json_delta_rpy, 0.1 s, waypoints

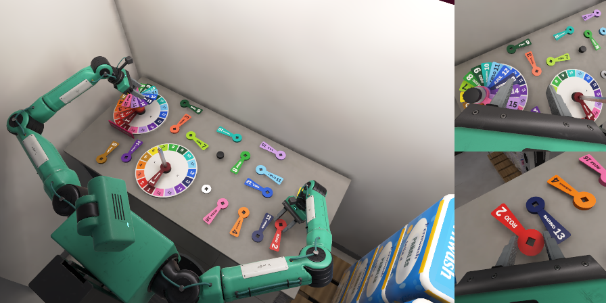R 531 -358 45, -67 25 -70, 35 94 0, 48. L 607 461 292, 45 -30 -84, -57 -82 0, 64. Base. Camera 14 -452 1371, 43 31 -84, 58 -82 -1

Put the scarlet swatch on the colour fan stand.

{"right": {"position": {"x": -5.8, "y": 63.7, "z": 27.2}, "rotation": {"roll": 0.1, "pitch": 0.2, "yaw": -0.3}, "grip": 0.38}, "left": {"position": {"x": -0.1, "y": 1.3, "z": -0.7}, "rotation": {"roll": -0.1, "pitch": 0.0, "yaw": 0.0}}, "base": {"forward": -0.1, "left": -0.6, "turn_left": 0.0}}
